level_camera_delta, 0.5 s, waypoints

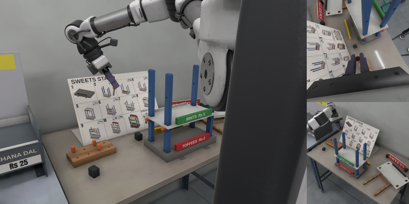R -145 185 794, 49 85 20, 41 -1 -91, 13. Base. Camera 457, 0 31 95, 100 -1 0

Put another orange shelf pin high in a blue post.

R619351548492472541488 B500500500
